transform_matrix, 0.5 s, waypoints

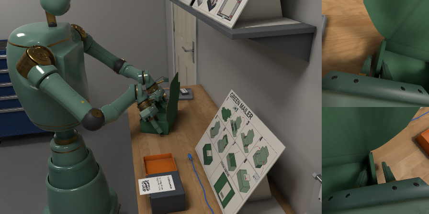R 523 -119 31, 53 -27 -80, -17 -96 22, 38. L 547 104 31, 57 -8 -82, -13 -99 0, 23. Base. Camera 641 -1318 735, -8 89 -44, 100 7 -5
right matrix: 0.831 -0.166 0.530 0.523 -0.017 -0.961 -0.274 -0.119 0.555 0.219 -0.802 0.031; gripper: 0.038
left matrix: 0.813 -0.127 0.569 0.547 -0.102 -0.992 -0.075 0.104 0.574 0.003 -0.819 0.031; gripper: 0.023
base: 0.000 0.000 0.000

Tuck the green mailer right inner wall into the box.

right matrix: 0.832 -0.170 0.528 0.523 0.003 -0.950 -0.311 -0.121 0.554 0.261 -0.791 0.011
left matrix: 0.813 -0.127 0.568 0.547 -0.102 -0.992 -0.076 0.103 0.573 0.003 -0.820 0.030
base: 0.000 0.001 0.000
